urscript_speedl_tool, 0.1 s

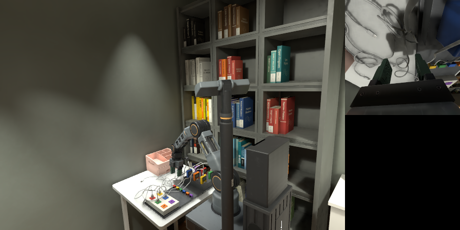R -17 685 1348, -10 99 -10, 70 0 -71, 57. Base. Camera 762, -1 18 98, 100 6 0

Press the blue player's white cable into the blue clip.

speedl(in_tool([0.012, 0.038, -0.005, 0.00, -0.35, -0.09]), a=5)
rq_move(184)
set_base([0.000, 0.000, 0.00])
